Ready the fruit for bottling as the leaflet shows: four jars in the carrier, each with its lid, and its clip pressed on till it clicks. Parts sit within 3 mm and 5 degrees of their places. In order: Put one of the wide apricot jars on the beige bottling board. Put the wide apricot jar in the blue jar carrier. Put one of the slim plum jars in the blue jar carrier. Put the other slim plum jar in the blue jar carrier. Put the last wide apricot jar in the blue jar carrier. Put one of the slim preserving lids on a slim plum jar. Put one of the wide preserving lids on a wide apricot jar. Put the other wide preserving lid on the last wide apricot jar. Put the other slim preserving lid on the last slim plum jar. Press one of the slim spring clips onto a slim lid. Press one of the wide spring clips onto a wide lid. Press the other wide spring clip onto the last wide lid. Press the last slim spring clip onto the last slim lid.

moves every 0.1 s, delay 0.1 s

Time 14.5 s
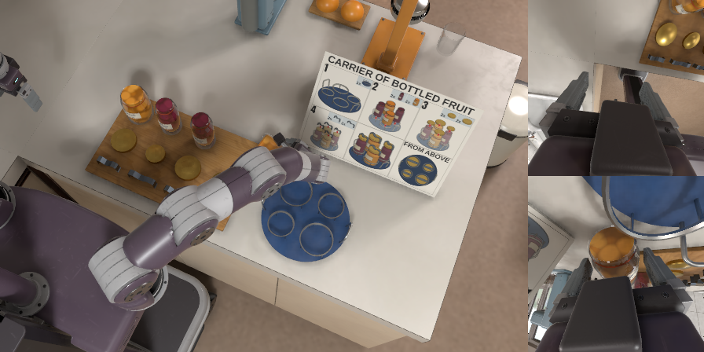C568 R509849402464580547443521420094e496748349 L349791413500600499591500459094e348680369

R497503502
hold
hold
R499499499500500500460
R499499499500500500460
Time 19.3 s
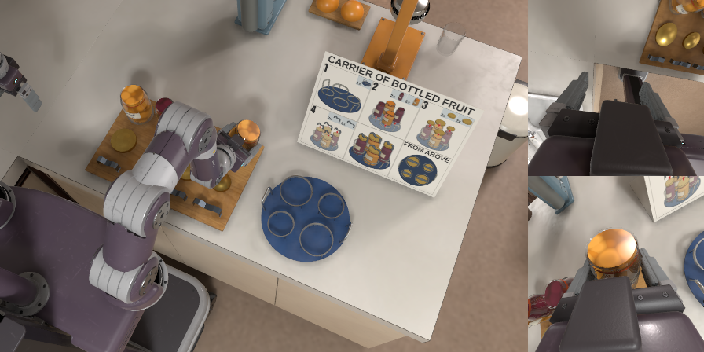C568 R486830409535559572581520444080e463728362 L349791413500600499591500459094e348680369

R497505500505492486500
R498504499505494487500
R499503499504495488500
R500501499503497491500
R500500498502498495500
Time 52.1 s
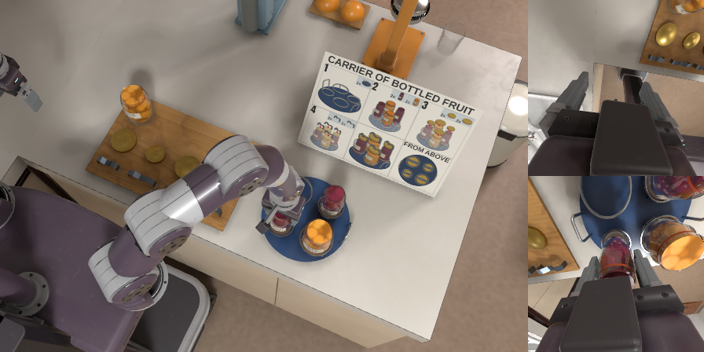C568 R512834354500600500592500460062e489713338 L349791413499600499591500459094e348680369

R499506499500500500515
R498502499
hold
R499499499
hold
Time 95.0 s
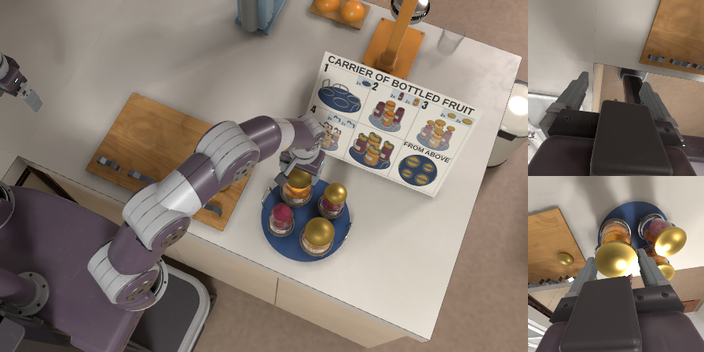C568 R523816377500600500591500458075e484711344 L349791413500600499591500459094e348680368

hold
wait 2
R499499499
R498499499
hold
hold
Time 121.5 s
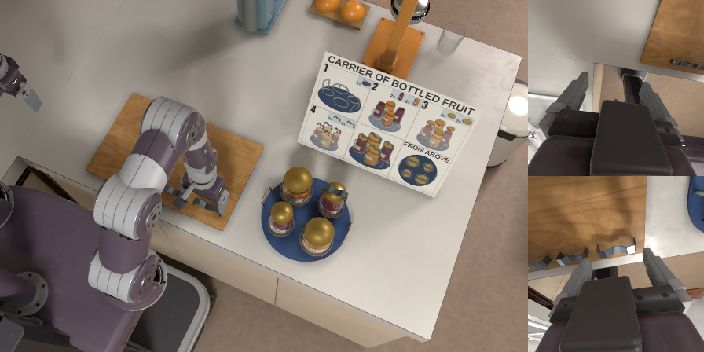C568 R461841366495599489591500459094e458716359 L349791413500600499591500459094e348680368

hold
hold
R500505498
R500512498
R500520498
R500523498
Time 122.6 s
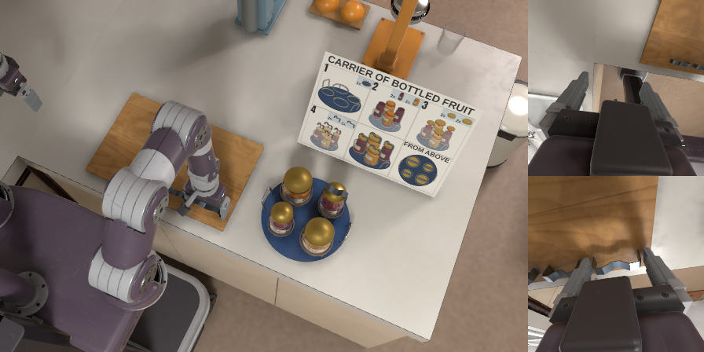C568 R461853365495599489592500460094e460727363 L349791413500600499591500459094e348680368

R500499500500500500460
R500499500500500500460
R500500499500500500460
R500500499500500500490
R500499499500500500490
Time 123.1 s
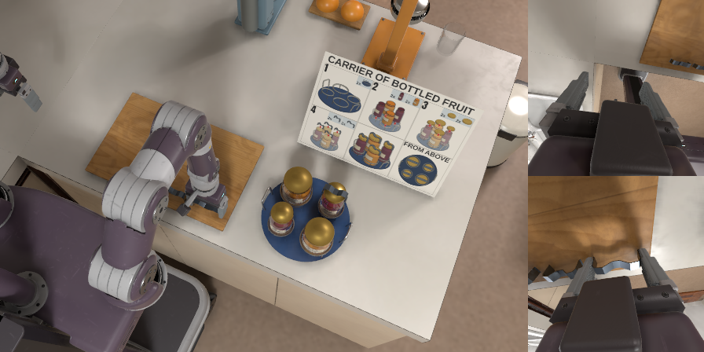C568 R461852366495599489592500460081e460727363 L349791413500600499591500459094e348680368

R500499499500500500490
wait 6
R500494499
R500486499
R502475498
R504465497
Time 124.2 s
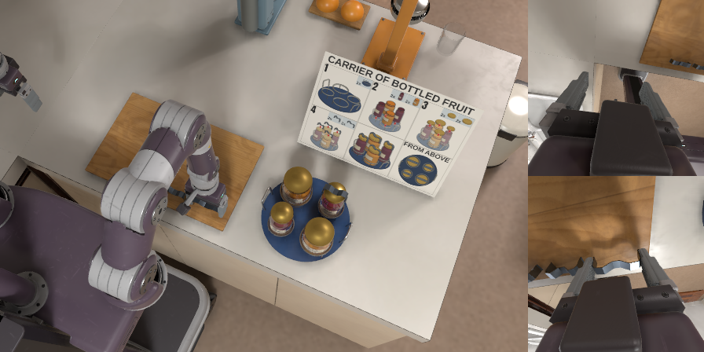C568 R461848366495599489592500460081e459721361 L349791413500600499591500459094e348680368

R510458495
R517455494
R525456491
R531460489
R537467487
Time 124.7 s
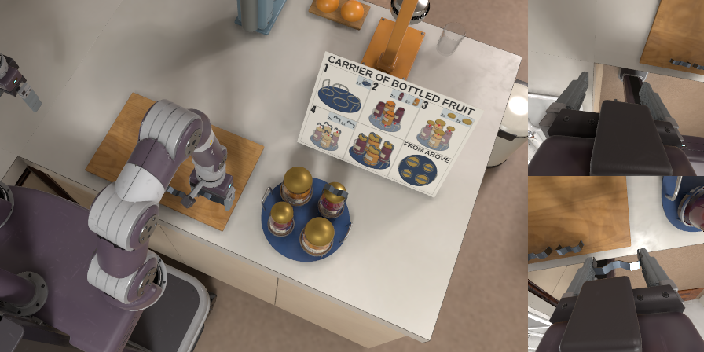C568 R470825363495599490592501460081e462701347 L348791413500600499591500459094e348680368

R542473486499501500500
R546478485
R547482484
R548485484
R548487483
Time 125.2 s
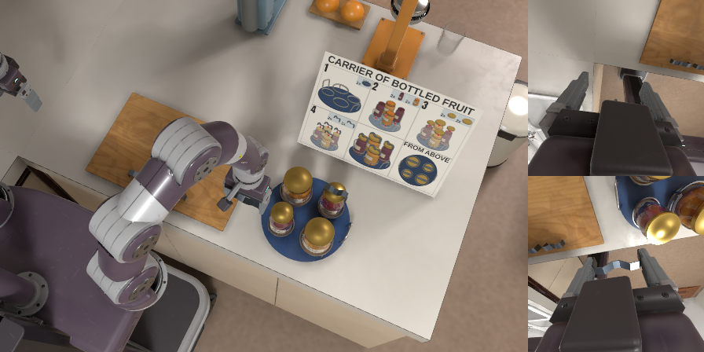C568 R494813355494599490591501459081e472696336 L349791413500600499591500459094e348680368

R549489483
R550493483
R549501483
R548507484500500499500
R542512485
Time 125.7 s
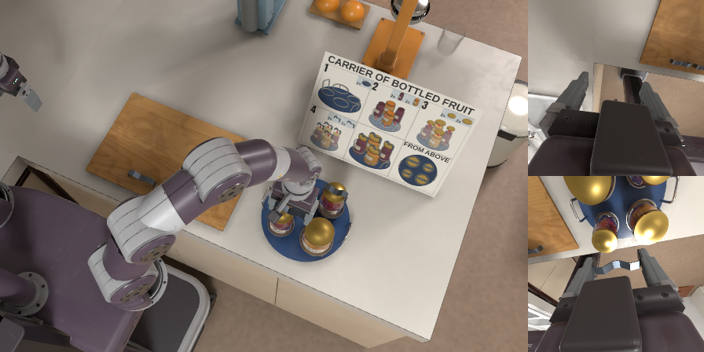C568 R521810347494599489591501459081e486703330 L349791413500600499591500459094e348680368

R535515487
R524513491
R514508495
R505503498
R500501499
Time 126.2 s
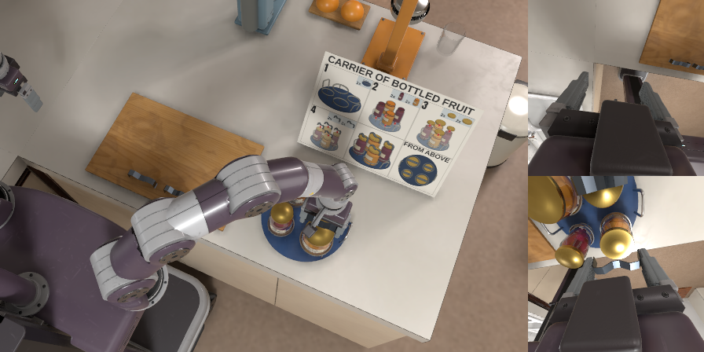C568 R536816342495599489591501459081e494711328 L349791413500600499591500459094e348680368

hold
R499499499
hold
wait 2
R498498500
hold
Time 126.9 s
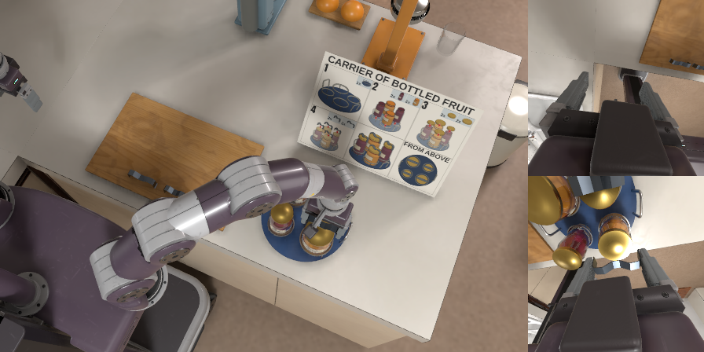C568 R536816342495599489591500459081e494711328 L349791413499600499591500459094e348680368

hold
R499499499
hold
R499501499
R499506499
R499512499
R498517499500501500500
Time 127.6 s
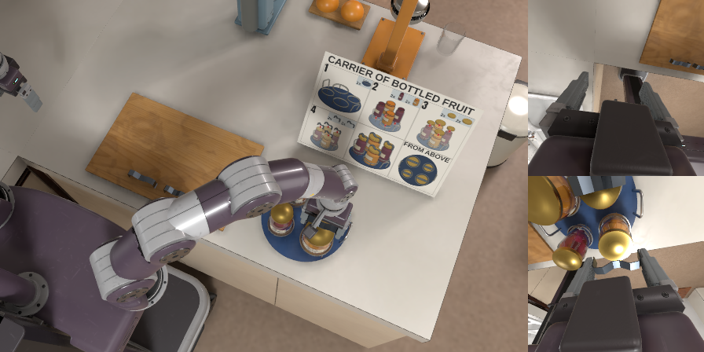C568 R536818342495599489591500459081e495713329 L349791413500600499591500459094e348680368

R498519499
R499516499
R499514499
R499514499
R499513499
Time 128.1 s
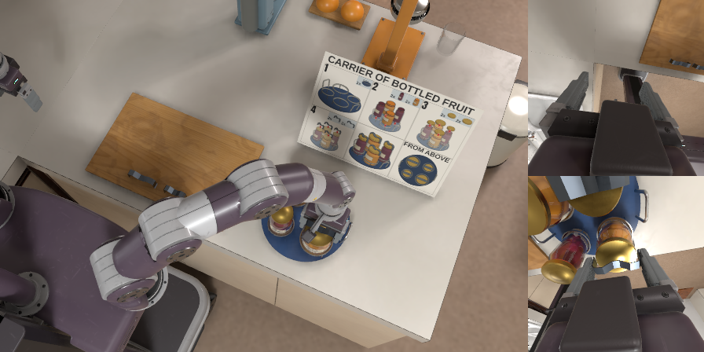C568 R536828342494599489591501458081e497719330 L349791413500600499591500459094e348680368

R498511499
R498513499
hold
R499510498
R499506498
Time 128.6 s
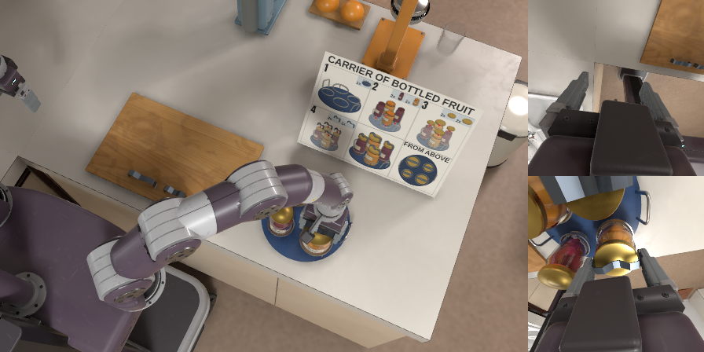C568 R536829342495599489591500458081e498720330 L348791413500600499591500459094e348680369

R499501498
R499496499
R499494499
hold
R498494499
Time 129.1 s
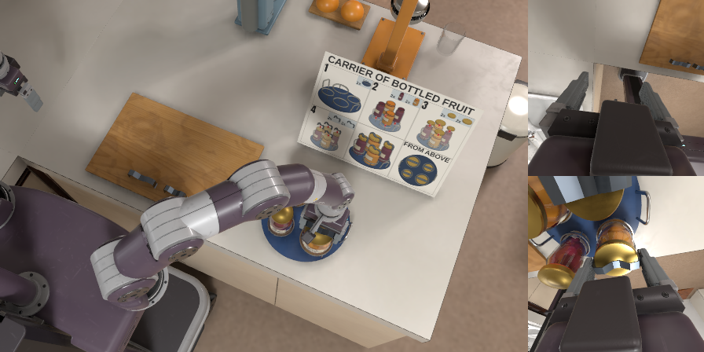C568 R536829342494599489591501459081e497719330 L349791413499600499591500459094e348680368

hold
hold
hold
hold
R499496500
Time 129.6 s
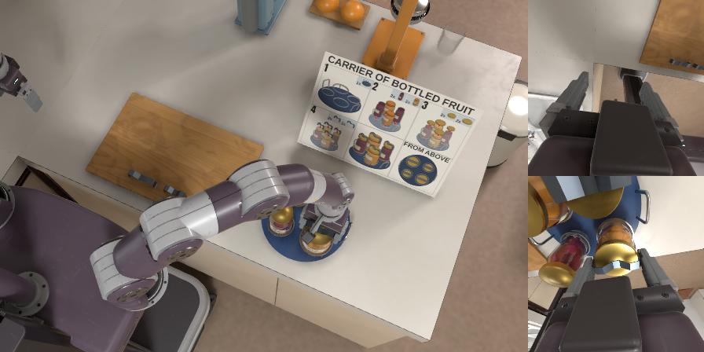C568 R536828342495599489591500459081e497719330 L349791413499600499591500459094e348680368

R499496500
hold
R499498500
R499500500
R499502500500500500513
hold
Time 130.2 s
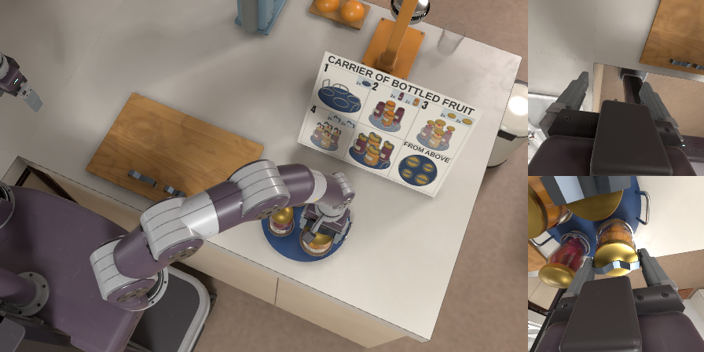C568 R536829342495599489591500458081e498719330 L349791413499600499591500459094e348680368

R498500499
hold
hold
hold
R499493499
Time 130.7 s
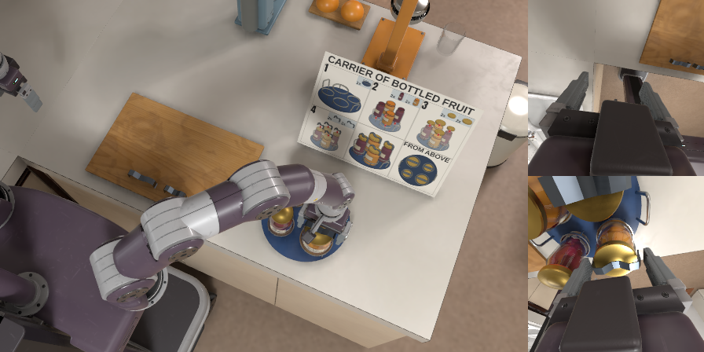C568 R536829343495599489591500459094e498720330 L349791413499600499591500459094e348680368

R498486499
R498475500
R496465501
R488465503
R477472507500500500500
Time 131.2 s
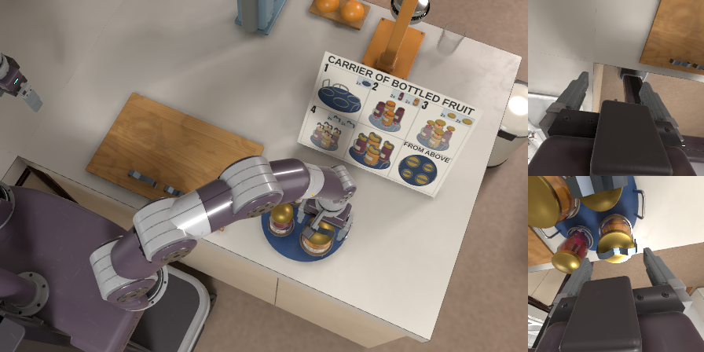C568 R534816343495599489591500458094e492709329 L349791413499600499591500459094e348680368

R464483512
R455492516
R450497518501500500500
R449500518
R449502517501500500500
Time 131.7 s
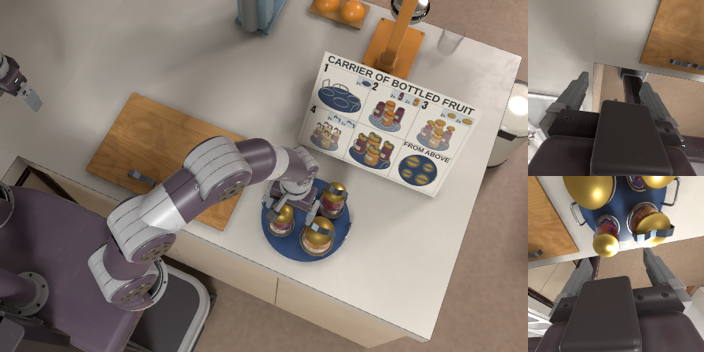C568 R510812352496599490591499459094e478699333 L349791413499600499591500459094e348680368

R450505517502500500500
R450508517
R450510517502500501500
R451513517503500500500
R452514517
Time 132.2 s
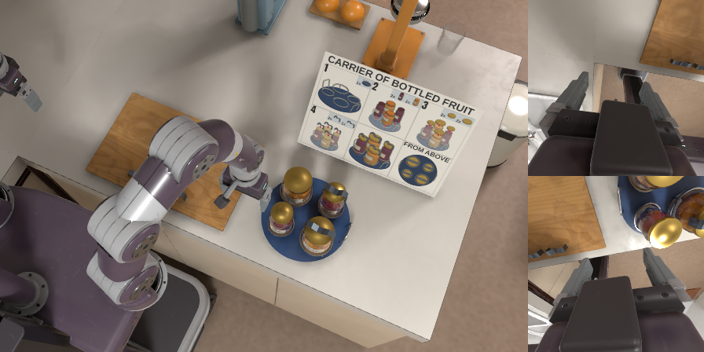C568 R483817362498600493591499459094e465697341 L349791413499600499591500459094e348680368

R452515516502500500500e479506523 Le500501500
R452516516503499500500
R453516517
R453516516502500500500
R452516516503500500500
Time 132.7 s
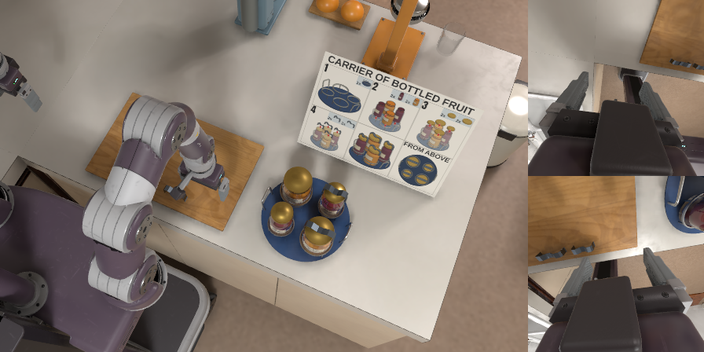C568 R458826371499600496591499460094e451702353 L349791413499600499591500459094e348681368

R452516517503500500500
R453516517
R453517517502500501500
R452517517
R453516516501500500500
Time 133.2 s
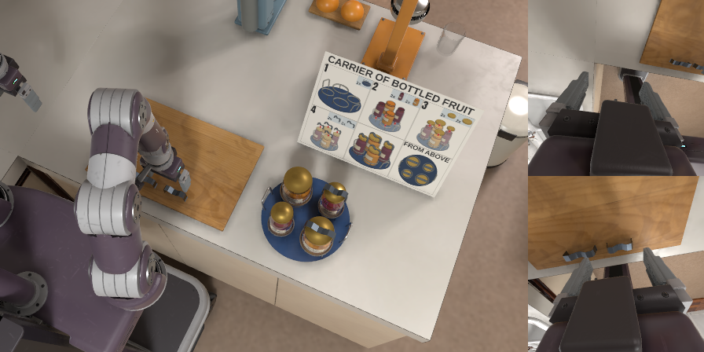C568 R431835380500600499591499460094e432711362 L348791413499600499591500459094e348681368

R457514514
R463512512
R474508508
R484505505
R493502502
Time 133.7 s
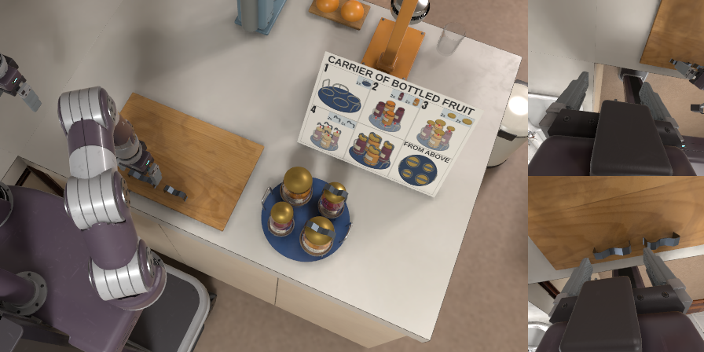C568 R414841386501600499591499460094e419717365 L348791413500600499591500459094e348681368

R498500500501500501500
hold
hold
hold
hold
R501500498
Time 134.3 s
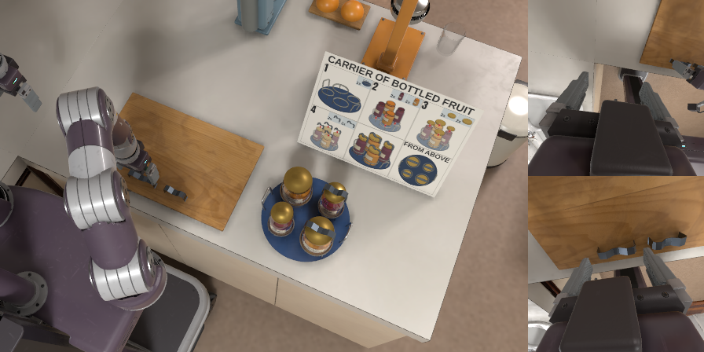C568 R413841387500600500591500460094e419717365 L348791413500600499591500459094e348681368

R502500498
hold
hold
hold
R500505499
R500512499501499500500
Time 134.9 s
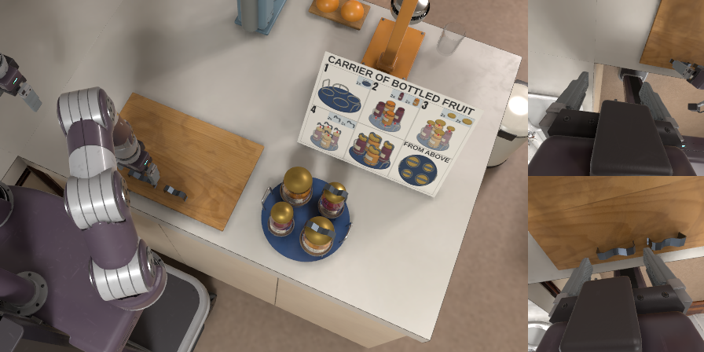C568 R414841387500600500591500460094e419719366 L348791413500600499591500459094e348681368

R501519499
R501523498
R500519498
R500511499
R500504499
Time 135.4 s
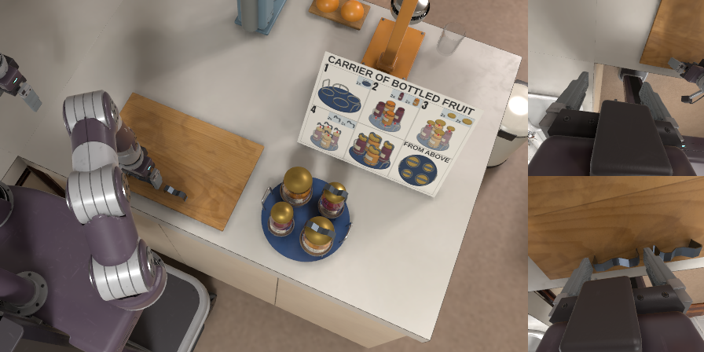C568 R414852387500600500592500460094e418727369 L348791413500600499591500459094e348681368

hold
hold
R501499499500500500460
R501500499500500500460
R501500499500500500460
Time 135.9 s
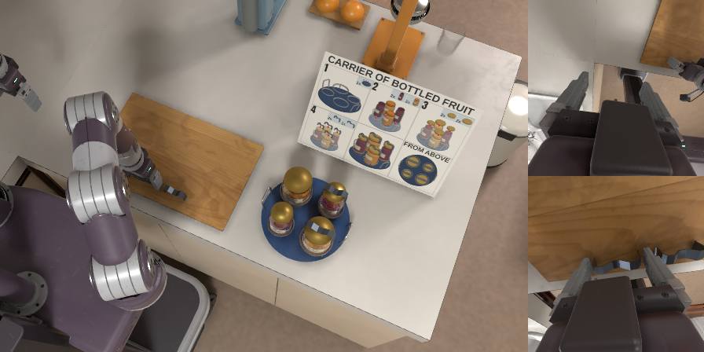C568 R414852387500600500592500460081e418728369 L348791413500600499591500459094e348681368

R500499498500500500490
R500499498500500500490
R501499499500500500490
hold
hold
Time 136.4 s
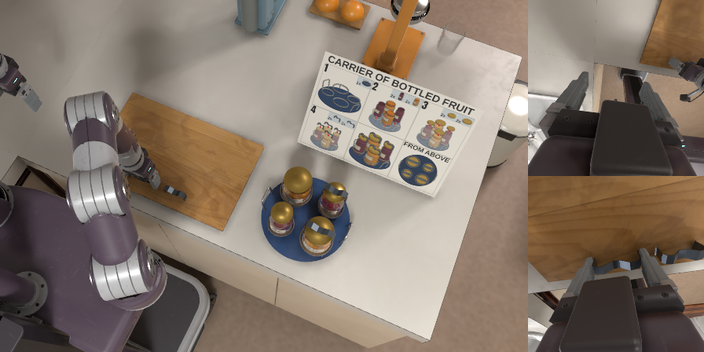C568 R414852387500600500592500460081e418728369 L348791413500600499591500459094e348681368

hold
hold
R500500499
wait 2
R500493499
R501484499
R504472498
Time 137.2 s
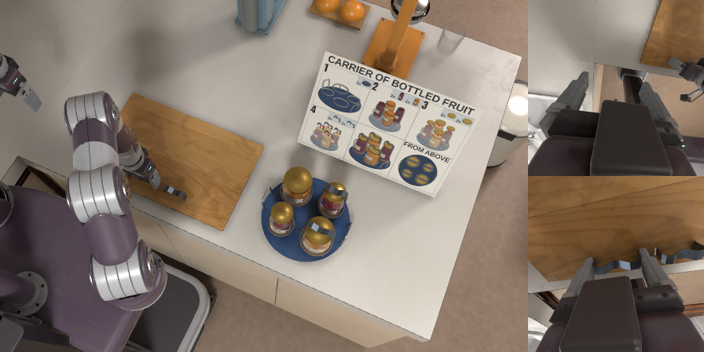C568 R414850387500600500592500460081e418725368 L348791413500600499591500459094e348681368

R510462497
R523460496
R536464495
R546473494
R552482493
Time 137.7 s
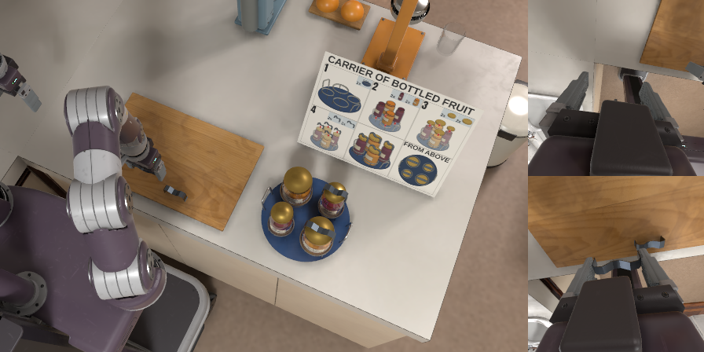C568 R426831386499600501592501461081e430708361 L348791413500600499591500459094e348681368

R555486493
R556487494500501499500
R555488493
R555488492
R556488493
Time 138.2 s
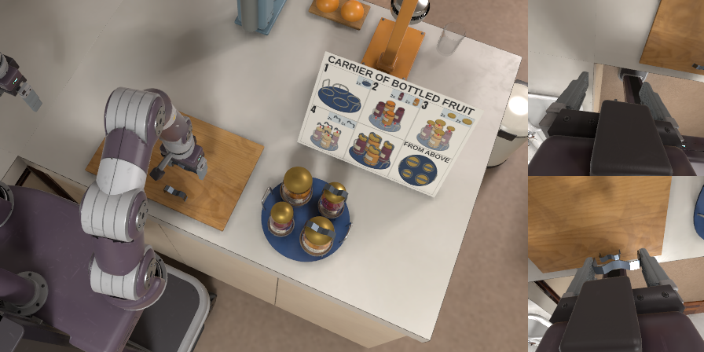C568 R455824383499600501592501460081e451703355 L348791413500600499591500459094e348681368

R556489493
R556491493
R556493493
R556494494500501499500
R556495494
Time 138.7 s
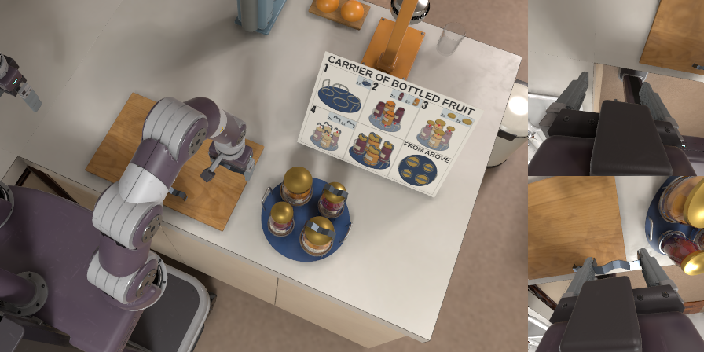C568 R486819380499600501592501460081e468703349 L349791413500600499591500459094e348681368

R556495493
R556495493
R552496494
R545496494
R532497496
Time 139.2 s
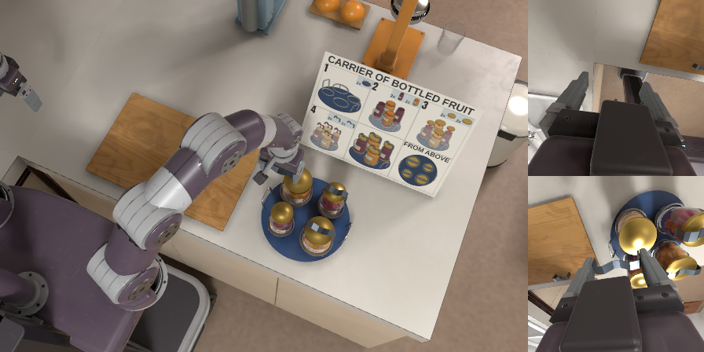C568 R515817378499600500591501459081e482709345 L349791413500600499591500459094e348680368

R519498497
R509499498
hold
hold
hold
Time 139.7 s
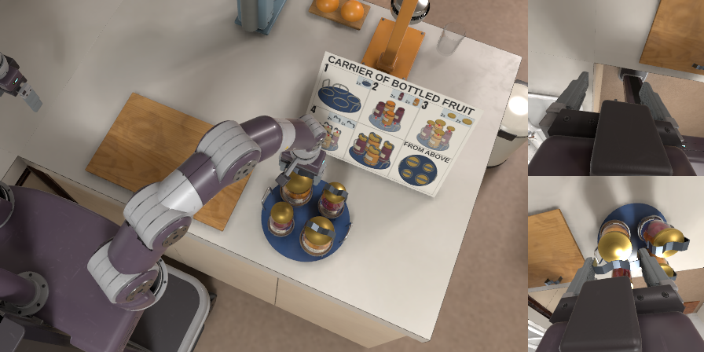C568 R523816377500600500591500459081e485711344 L349791413500600499591500459094e348680368

hold
hold
R498499500
hold
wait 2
R499503499
